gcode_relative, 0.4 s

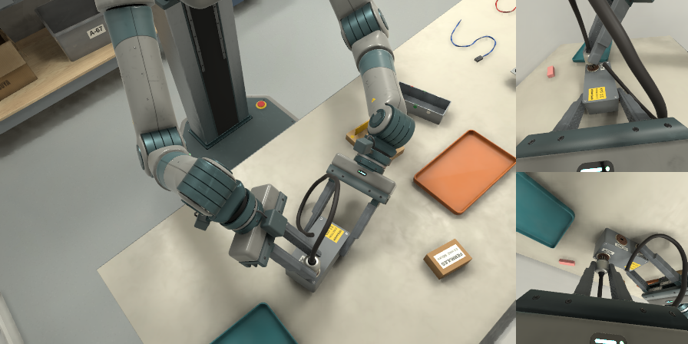R 744 -329 87, 53 34 -78, -54 84 0, 31. L 715 -251 25, 18 -83 -52, -98 -21 0, 73. Camera 915 -524 787, -46 30 -83, 65 76 -8

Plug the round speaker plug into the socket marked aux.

T1 G91 G1 X-0.2 Y0.1 Z-8.7 A0.0 B0.0 C0.0 S20.7
T2 G91 G1 X0.0 Y0.0 Z0.0 A0.0 B0.0 C0.0 S62.7
